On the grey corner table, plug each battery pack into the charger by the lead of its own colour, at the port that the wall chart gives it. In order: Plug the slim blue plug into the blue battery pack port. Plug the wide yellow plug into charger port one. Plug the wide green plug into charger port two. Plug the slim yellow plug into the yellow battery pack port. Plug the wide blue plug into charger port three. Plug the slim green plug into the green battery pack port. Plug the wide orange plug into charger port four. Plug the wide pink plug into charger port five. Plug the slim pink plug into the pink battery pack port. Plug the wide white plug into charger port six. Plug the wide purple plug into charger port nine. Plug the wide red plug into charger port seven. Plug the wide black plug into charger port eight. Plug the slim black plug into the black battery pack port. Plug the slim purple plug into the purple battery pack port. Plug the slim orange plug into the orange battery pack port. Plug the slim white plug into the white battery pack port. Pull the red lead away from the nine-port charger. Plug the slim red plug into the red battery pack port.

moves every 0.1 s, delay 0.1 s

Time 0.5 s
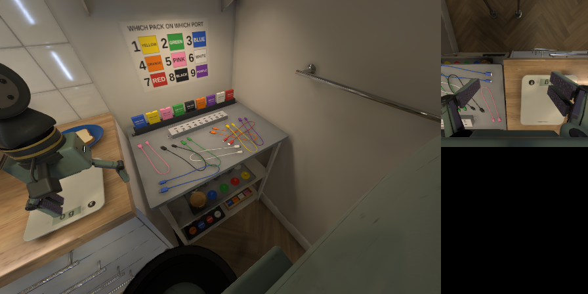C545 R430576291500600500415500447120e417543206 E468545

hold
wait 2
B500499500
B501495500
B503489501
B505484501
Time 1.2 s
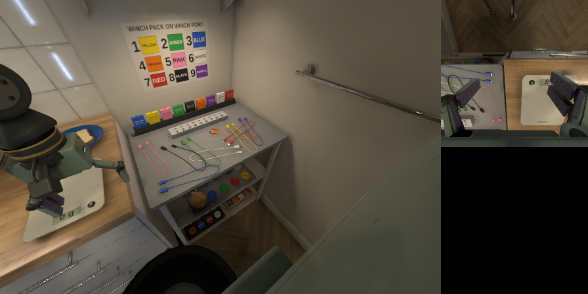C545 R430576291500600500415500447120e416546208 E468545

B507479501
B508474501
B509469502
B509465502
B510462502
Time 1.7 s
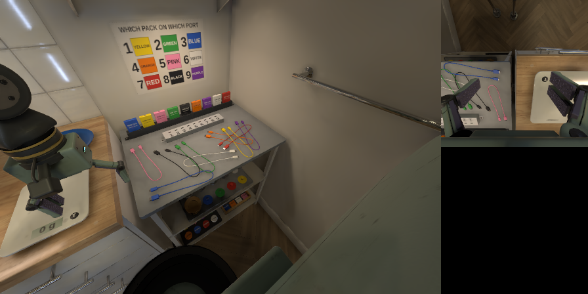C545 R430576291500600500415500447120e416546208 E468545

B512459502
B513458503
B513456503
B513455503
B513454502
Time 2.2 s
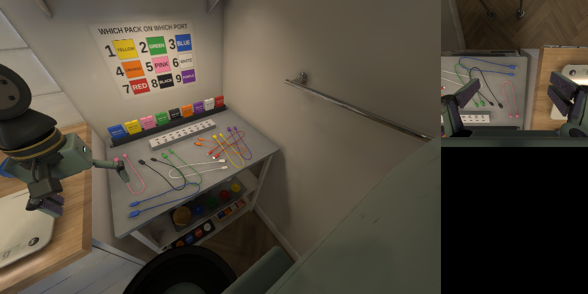C545 R430577291500600500415500447120e417546209 E468545

B513455502
B512457502
B512458503
B511460502
B511463502
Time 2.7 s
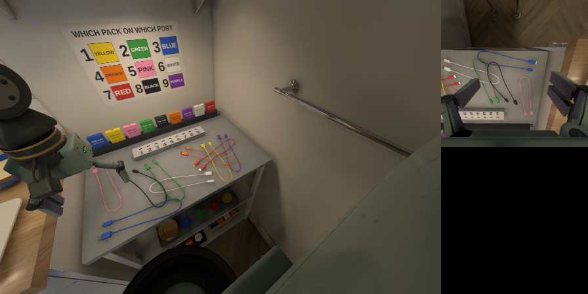C545 R430576291500600500415500447120e417546209 E468545

B509467502
B508471502
B507475501
B506481501
B504486501
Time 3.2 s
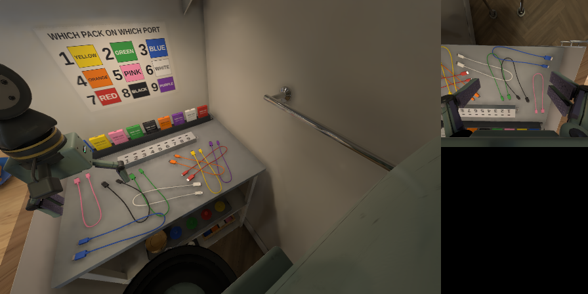C545 R430576291500600500415500447120e415546207 E468545

B502492501
hold
hold
hold
E510500
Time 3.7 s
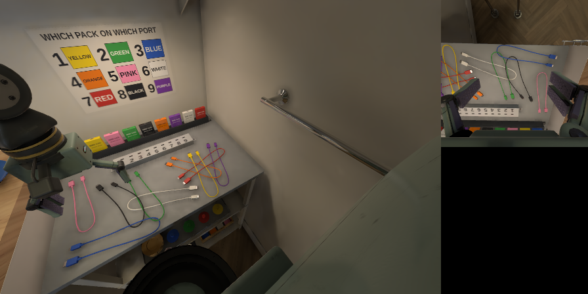C545 R430577291500600500415500447120e416546208 E468545

E536500
E569500
E597500
E609500
E599500
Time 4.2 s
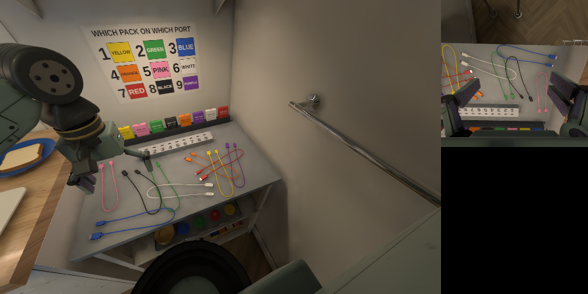C545 R449576308500600500404500472120e413546231 E483545

E569500
hold
hold
hold
hold
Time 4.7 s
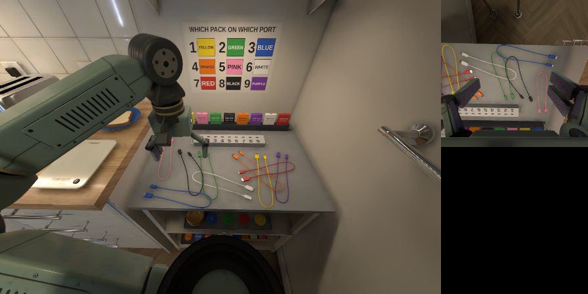C545 R475576320500600500400500501120e418546257 E500545

hold
hold
R513502491492495496460
R526502481484490492460
R539499472476485490460e509484515
R545493468471481490460e511480515
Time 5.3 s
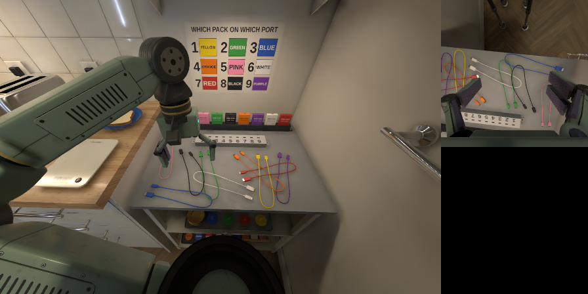C545 R485577314510598482401508488110e420542261 E501545

R548484466467479490460e513480517
R548476469465478490460e508494522
R546467474466478492460e503509527
R544460478465477493460e500519528
R542454485465477493460e499521524
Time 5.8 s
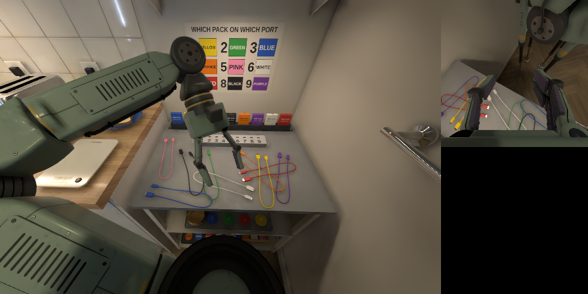C545 R506566300535575444413504452070e423539270 E501545

R540450492466477493461e498518518
R537445501466476493500
R534442508466475492500e499509505
R530440517466475492500e497507499
R524440524467476492500e497501494
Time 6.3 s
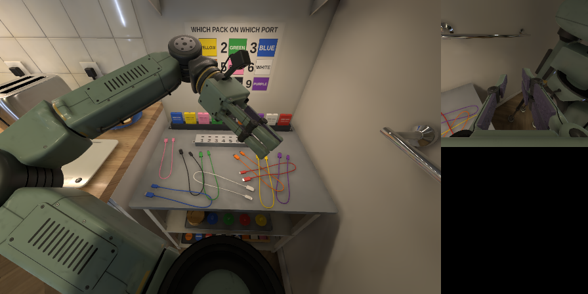C545 R526536300571527435441472424026e423545277 E501545

R518440532467475491500e498493487
R513442538468475491500e496496485
R505445545468475490500e494506489
R499448550468475489500
R490452555467475488500
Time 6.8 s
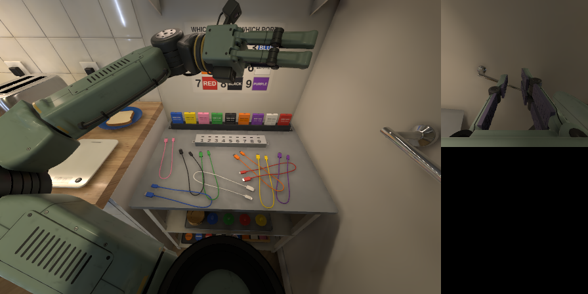C545 R532510318592489463464439429026e422543273 E501545

R483457556468476488500e496494479
R475463558468476487500e497493477
R469468560467476486500e498492476
R461475559468477485500e498494476
R455482558469477484500e498494477
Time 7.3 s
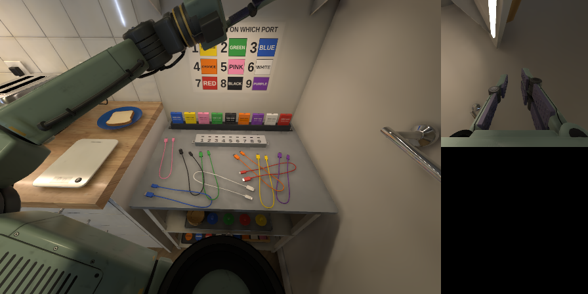C545 R521490347591462516471413460026e421541264 E501545

R448491555469477483500e498496477
R443498552469478482500e498497478
R439505547469478481500
R436512542469478480500
R435520535470479479500
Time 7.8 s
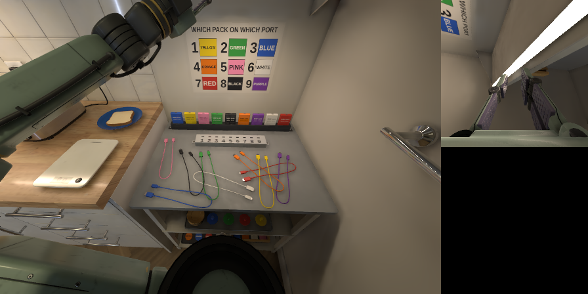C545 R491489374560463571450413497026e420539252 E501545

R432527531470479478500
R434534523472480478500e486540506
R434540516472480477500e488536504
R436547510472479475500e493522497
R439549503473479475500e498505488
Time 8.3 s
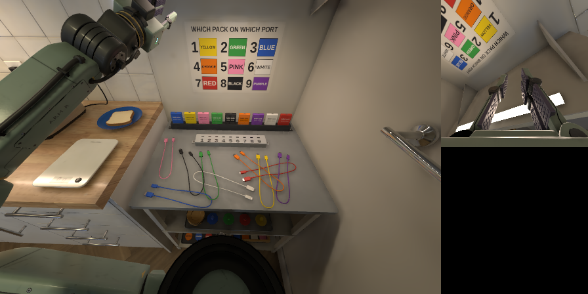C545 R459507386520491598418443512026e415551250 E501545

R443554496474479475500e500499484
R446559491475478474500e501495483
R454561485476478474500e502493484
R460562480476478474500e503492485
R466564474476478474500e503492486
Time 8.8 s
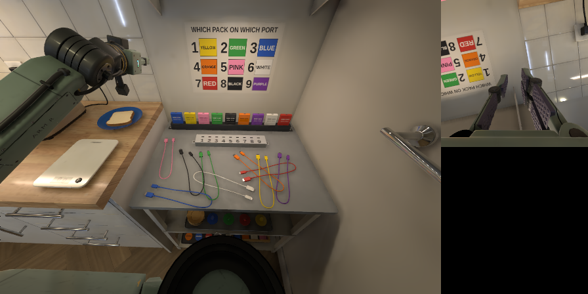C545 R433537380489532594401488492026e416550242 E501545

R472564471477478475500e503492488
R478564467478477476500e503493490
R483566463477476475500e503493492
R490564460477475476500e503493494
R496562458477475477500e503493497
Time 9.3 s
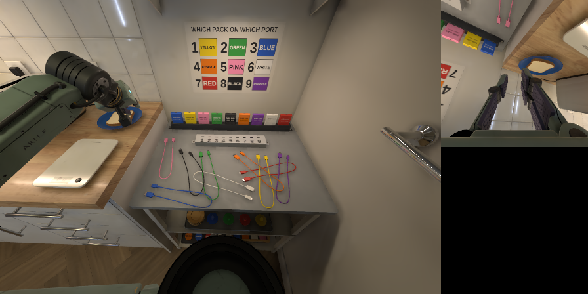C545 R422570363479572566415520451026e417548237 E501545

R503561456477474478500e502494499
R508557455477474479500e501496501
R514555453476473481500e501495504
R517552453476473483500e501495506
R518541460479477487500e499501508
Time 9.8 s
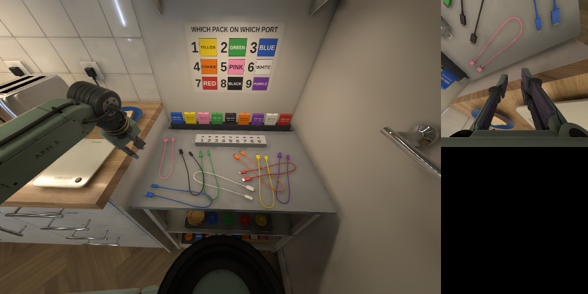C545 R427599339488597522456515411026e418546236 E501545

R516529470483482490500e494515509
R512519480488488494500e494515507
R508512488492493496500e497507506
R505506494496496498500
R502503498
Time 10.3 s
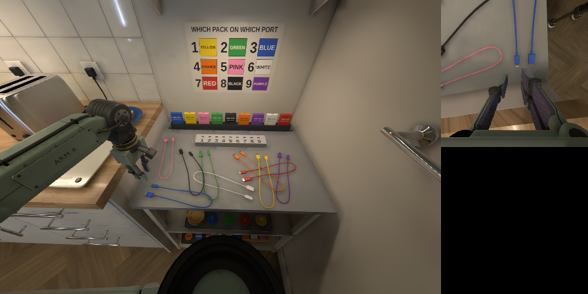C545 R432609329496600502476501403026e416550239 E501545

R501501499499500500500
hold
hold
hold
R506511498500499500493
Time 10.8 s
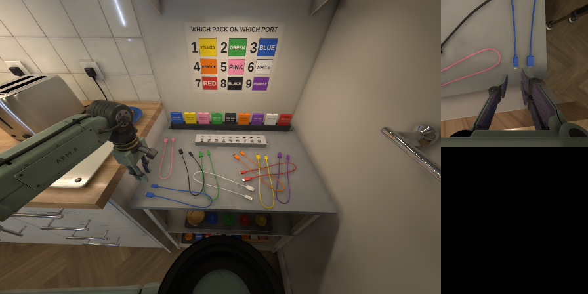C545 R432609328496600501476500403026e416550239 E501545

R513522495500498500500
R518529493500497500500
R516527493
R511522495e498507499
R504515498500499499500e499504500
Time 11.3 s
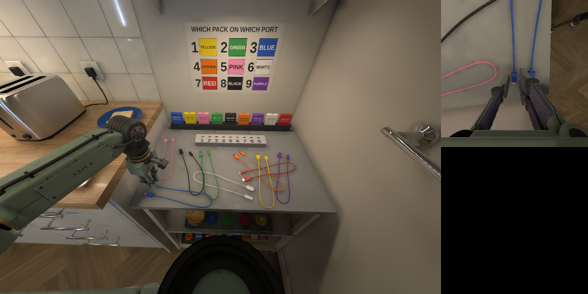C545 R439621326496600501480500402019e415554239 E501545

R501511500
R500509500
R500507500
R500505500
R500504500
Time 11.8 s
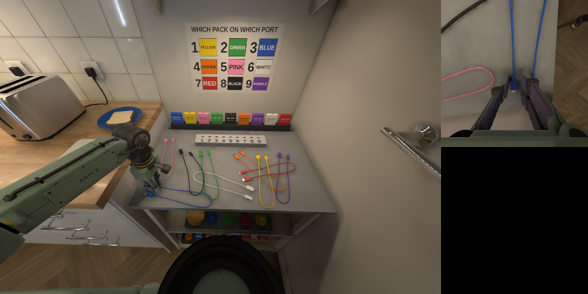C545 R439625326496600501480500402019e414556239 E501545

hold
hold
R500503500500500500481
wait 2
R500503501501500501500
hold
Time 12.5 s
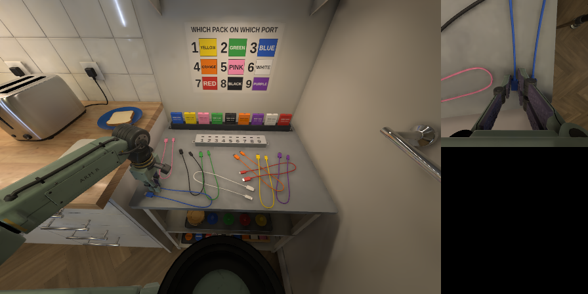C545 R439625325496600500480499402013e414556240 E501545

hold
hold
hold
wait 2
R501498502
R501491501501500500500
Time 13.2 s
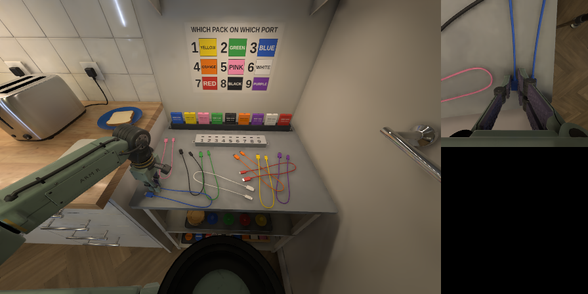C545 R439625325496600500480499402012e414556240 E501545

R503477500501502500500
R505465499501507499500e504486495
R513459498501519498500e504486494
R520461496502532496500
R526467495504541496500
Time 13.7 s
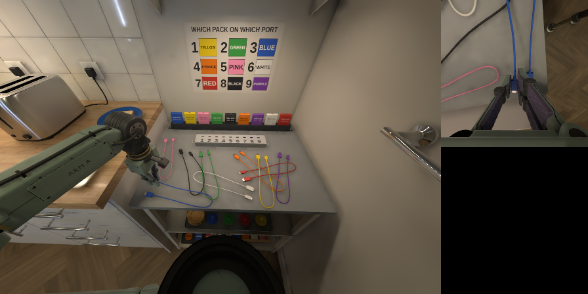C545 R443611325498600503463502407012e416551237 E501545

R530474494506544496500e497514494
R534480494507545497500e496517498
R536482494508546498500e496518502
R536485494508545499500e495520506
R536486495509545500500e495520509
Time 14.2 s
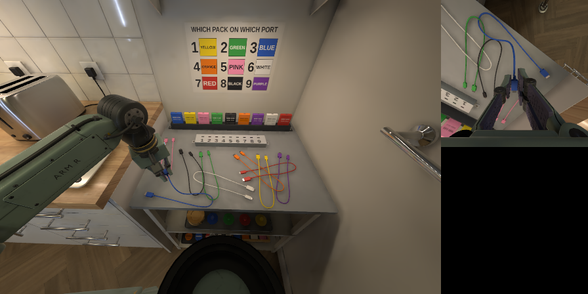C545 R458599322508599512412512454012e414558235 E501545

R537487495510544501500e495520512
R538487495512545501500e496522516
R539487495513544502500e496521518
R538487495513543503500e497518522
R537487495514543504500e498517524
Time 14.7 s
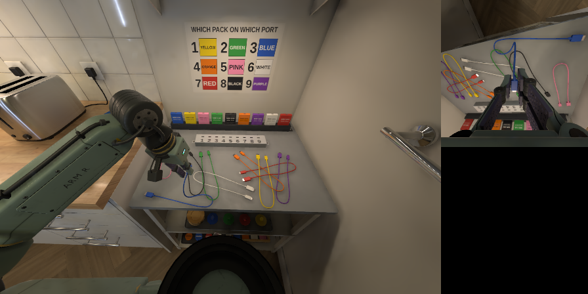C545 R479591319519596522409509541012e412569245 E501545

R537486496515543504500e499518528
R536485496516542505500e501513530
R536483496517541506500e503510534
R535481496518541507500e504508536
R534480497519541507500e506505536
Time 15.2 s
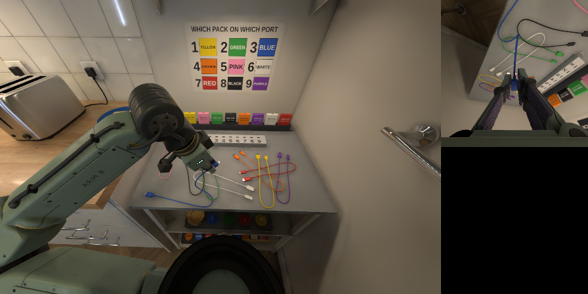C545 R498582317530591530462482591012e413574261 E501545

R533477498521541508500
R532476498522540509500
R531475498522539510500
R530474499522538511500e514491538
R529473499524537512500e516487535
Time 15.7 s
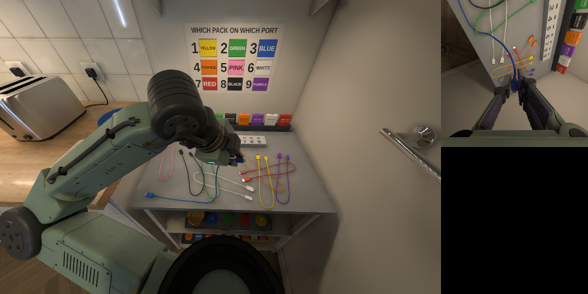C545 R514571315540583538533448579012e419573281 E501545

R527472499525536512500e517489534
R523468500526537513500e519490534
R518467501527536513500e519493530
R513464501528535514500e518492526
R509463502528533515500e518491524
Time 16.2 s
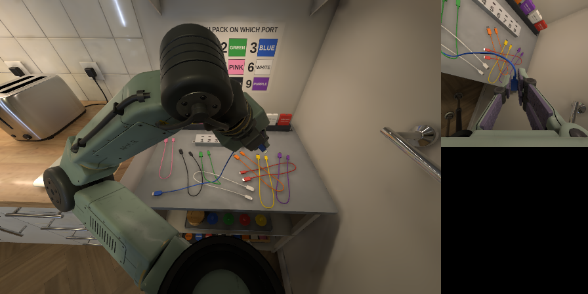C545 R525557315548575545576439521012e426568295 E501545

R507461502529532516500e511483511
R507459503529531516500e507480505
R506458503530529516500e510482508
R506459503529528516500e514486514
R505463503524522513500e509483506
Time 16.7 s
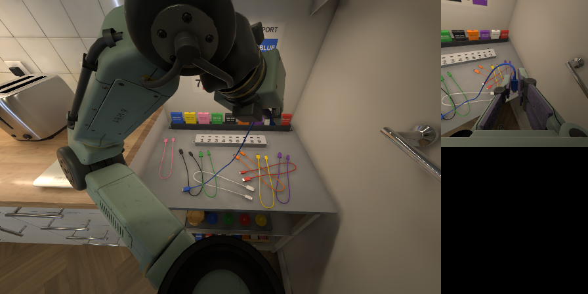C545 R529536316556565551581470450012e433560302 E501545

R504469502517515509500e501480494
R503477501510508505500e499484493
R502485501
R501492501501501500500
hold
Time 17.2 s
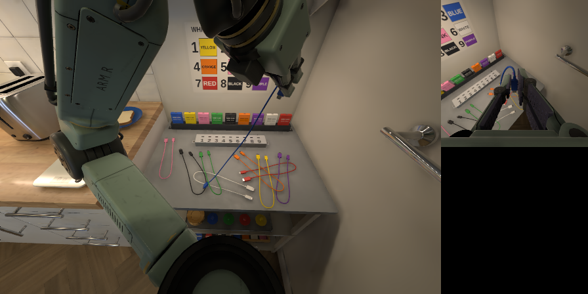C545 R531522317560560554568498427012e436551302 E501545

R500499500
hold
hold
hold
hold
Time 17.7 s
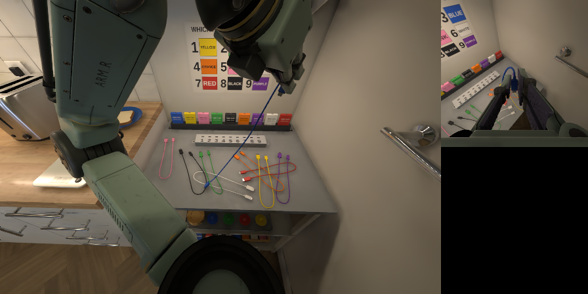C545 R531521317560559554568498427012e436551302 E501545

R500499500
R500496501500497500500
R501492501500495500500
R501485502500493501500
R502477503500491500500
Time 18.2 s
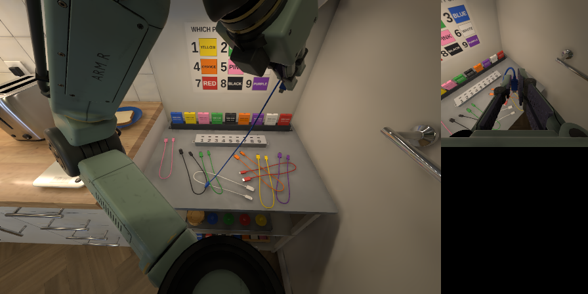C545 R531519317557559556571498430012e436549301 E501545

R503467504500488500500e509459483
R504461504500486500500e512454479
R504463503501487500500e513459481
R503471503501490499500e512470486
R501480503501493499500
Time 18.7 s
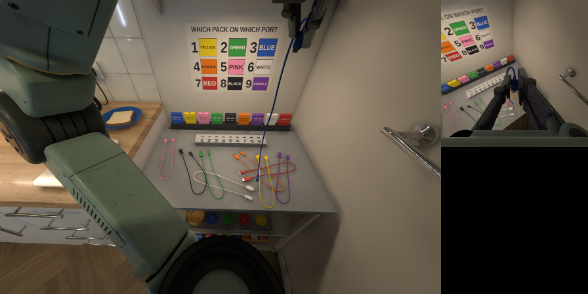C545 R533501319543560567585498447012e443527292 E501545

R501487502501496500500
R501493501
hold
hold
hold
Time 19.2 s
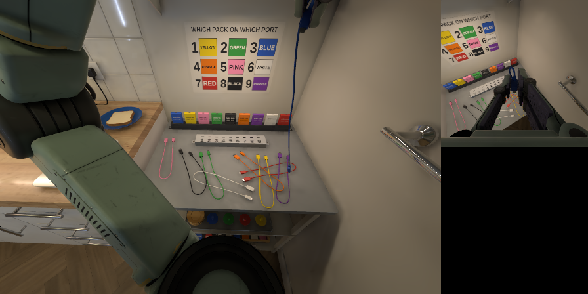C545 R533497320541559569587498450012e444523291 E501545

hold
hold
hold
hold
hold
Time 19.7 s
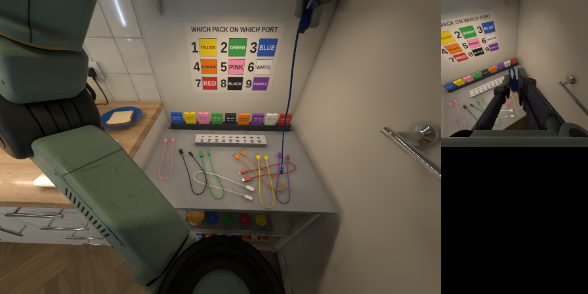C545 R533497320541559569587498450012e444523291 E501545

hold
R500499500
hold
hold
hold
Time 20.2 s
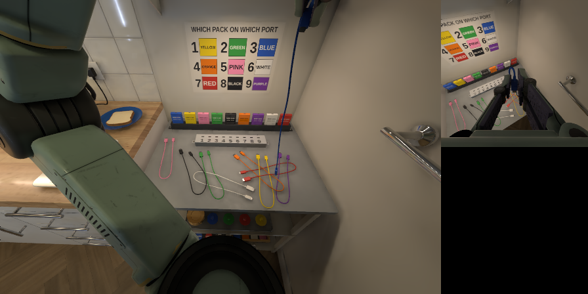C545 R533497320541559569587498450012e444523291 E501545

hold
hold
hold
hold
hold
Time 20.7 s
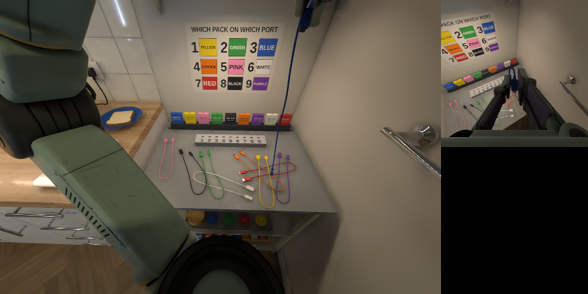C545 R533497320541559569587498450012e444523291 E501545

hold
hold
hold
hold
hold
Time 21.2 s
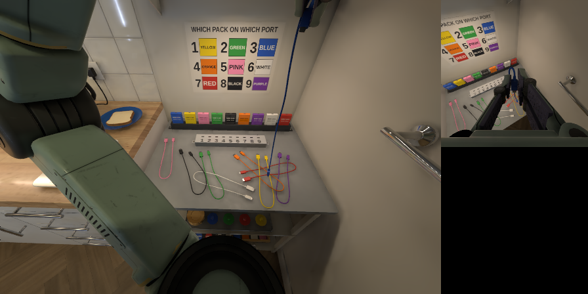C545 R533497320541559569587498450012e444523291 E501545

hold
hold
hold
hold
hold
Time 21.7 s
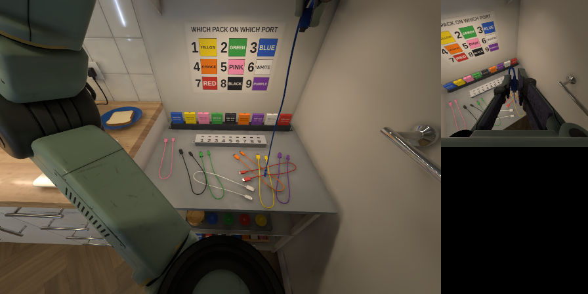C545 R533497320541559569587498450012e444523291 E501545

hold
hold
hold
hold
hold
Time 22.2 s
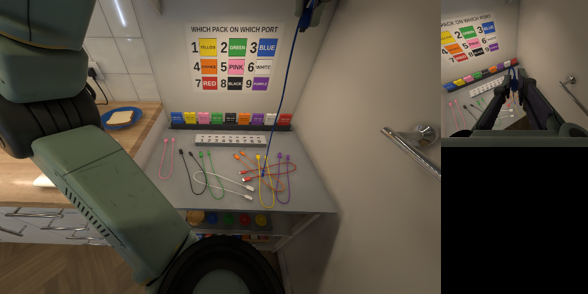C545 R533497320541559569587498450012e444523291 E501545

hold
hold
hold
hold
hold
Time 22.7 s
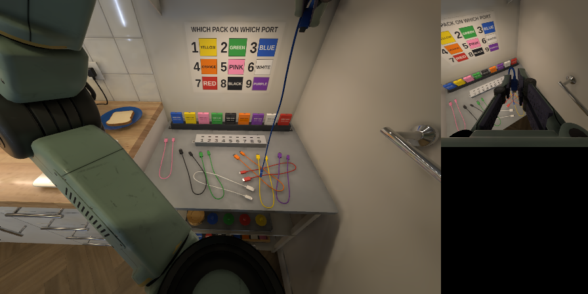C545 R533497320541559569587498450012e444523291 E501545

hold
hold
hold
hold
hold
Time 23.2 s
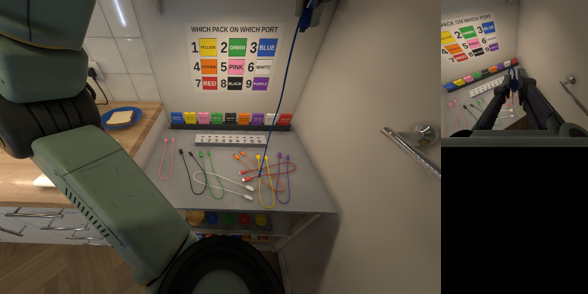C545 R533497320541559569587498450012e444523291 E501545

hold
hold
hold
hold
hold
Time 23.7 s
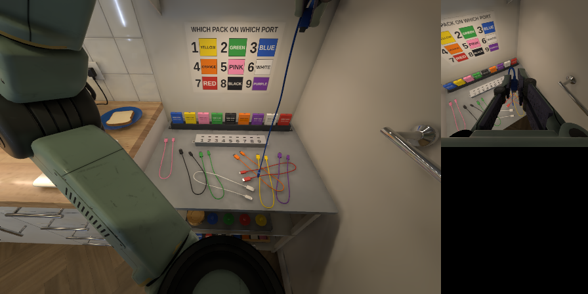C545 R533497320541559569587498450012e444523291 E501545

hold
hold
hold
hold
hold
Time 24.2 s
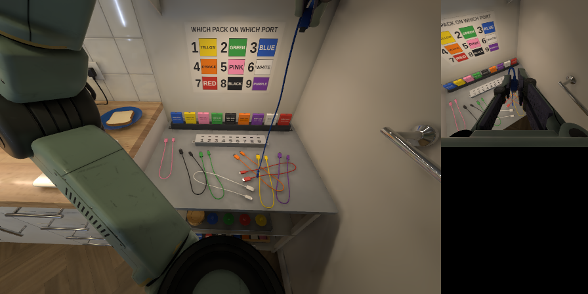C545 R533497320541559569587498450012e444523291 E501545

hold
hold
hold
hold
hold
R493501501498493496500
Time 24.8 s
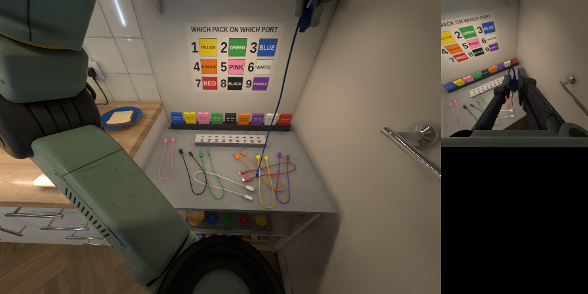C545 R533497320541559569587498450012e444523291 E501545

R485501502496485492500
R477501503495481489500
R472501504495480489500e487501481
R469502505495480489500e485503480
R468502505495480489500e486504481
